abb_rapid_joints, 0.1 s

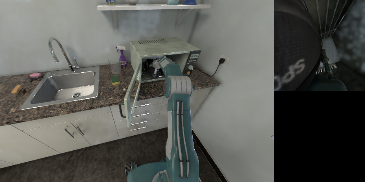R joints 10 49 57 47 30 -38, 824 -61 1038, 79 23 -57, -8 96 28, 6. Base. Head -6 43. Camera 26 146 1488, 73 -7 -68, -10 -100 0
MoveAbsJ [9.6,49.1,57.1,46.8,29.8,-38.3], vmax, fine, tool0;
g_MoveTo 6.3;
Set_base [0.0,0.0,0.0];
Set_head [-5.7,42.9];

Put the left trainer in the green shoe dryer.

MoveAbsJ [9.3,51.2,54.2,45.9,29.9,-37.1], vmax, fine, tool0;
g_MoveTo 0.4;
Set_base [0.0,-0.2,0.0];
